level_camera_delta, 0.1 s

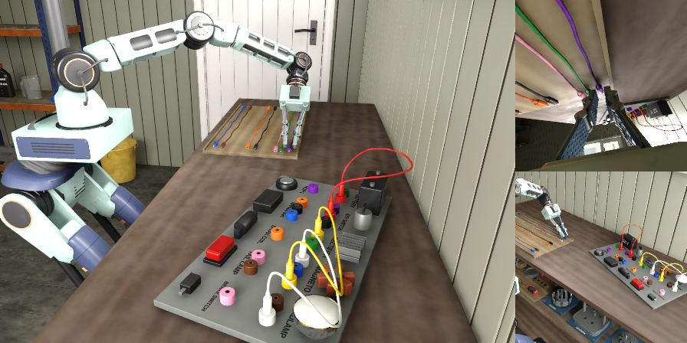R 102 408 1158, -12 70 -71, 99 1 -16, 16. Base. Camera 446, 0 40 91, 100 0 0

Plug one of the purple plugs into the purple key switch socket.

R500506501500500500500 B500500500
